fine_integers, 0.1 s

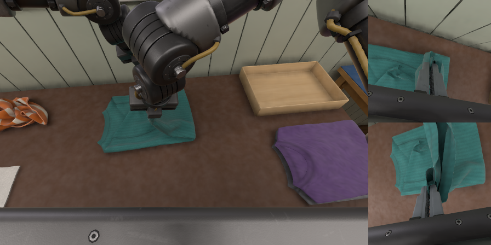R 426 98 211, 35 26 -90, 18 -96 -20, 4. L 633 133 210, 45 -11 -88, 11 -98 18, 4. Base. Head 0 57. Camera 120 0 614, 54 0 -84, 0 -100 0
42574,9785,21105,-28410,-2098,-5588,391,63270,13300,21039,29061,2159,6873,409,0,0,0,-16,9999

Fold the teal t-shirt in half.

42893,8216,21083,-28498,-1611,-5652,513,63741,10947,21073,28989,1598,6883,0,0,0,339,-16,9994
